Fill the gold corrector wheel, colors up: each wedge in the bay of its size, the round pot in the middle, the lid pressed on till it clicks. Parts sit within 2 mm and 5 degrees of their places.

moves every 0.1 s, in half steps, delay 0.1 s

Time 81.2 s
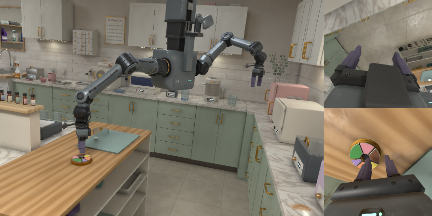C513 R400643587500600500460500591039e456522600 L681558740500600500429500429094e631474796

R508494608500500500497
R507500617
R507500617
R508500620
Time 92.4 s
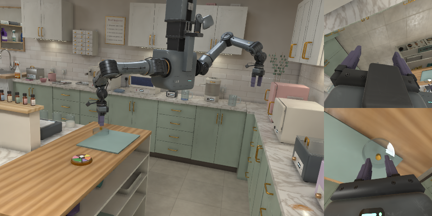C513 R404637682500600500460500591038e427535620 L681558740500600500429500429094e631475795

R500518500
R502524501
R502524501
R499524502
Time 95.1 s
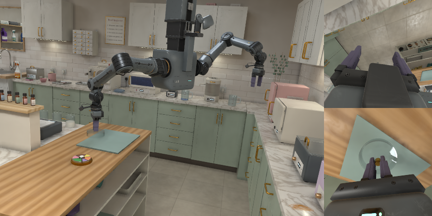C513 R404636639500600500460500592017e451522602 L681558740500600500429500429094e631475795

R498500368
R498500368
R498500368
R498498372
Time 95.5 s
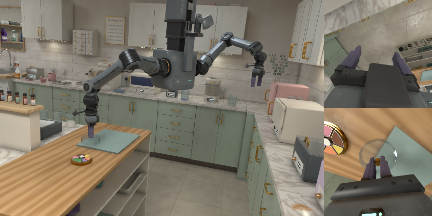C513 R403636610500600500460500592017e459518599 L681558740500600500429500429094e631475795

R498498376
R499500388
R498500402
R499500422
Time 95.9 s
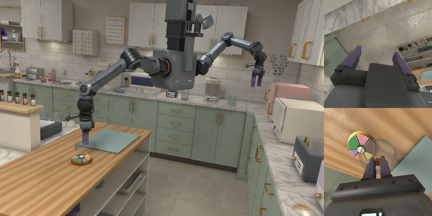C513 R403636585500600500460500592017e459518599 L681558740500600500429500429094e631475795

R500502441
R500508462
R499512477
R498512487
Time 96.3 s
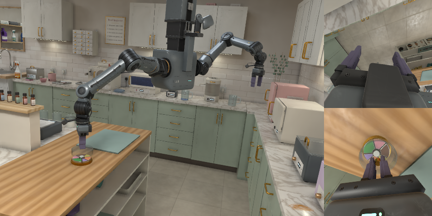C513 R403638575500600500460500592017e457520600 L681558740500600500429500429094e631475795

R500510496
R500508500
hold
hold
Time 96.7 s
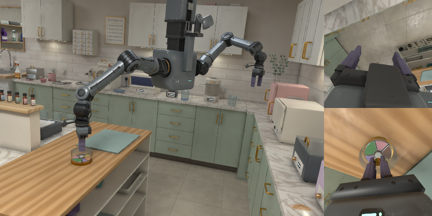C513 R403639574500600500460500592017e456521600 L681558740500600500429500429094e631475796

R500500500
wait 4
R500502500
R499506502
R499510502
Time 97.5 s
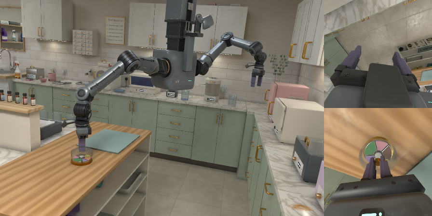C513 R403640575500600500460500592017e456521600 L681558740500600500429500429094e631475795

R500510500
R501510498
R501512498
R500512500
